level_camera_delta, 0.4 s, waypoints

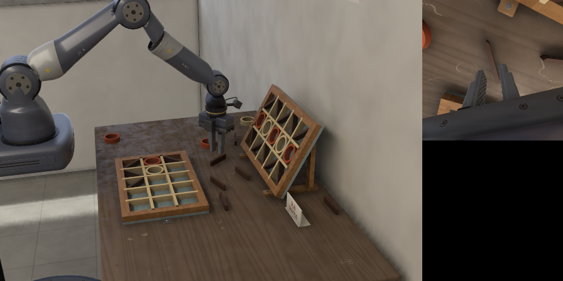R 3 705 1523, 0 100 0, 79 0 -62, 23. Base. Camera 755, -1 41 91, 100 2 0

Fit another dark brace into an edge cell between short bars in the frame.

R503534502500504500500 B500500500
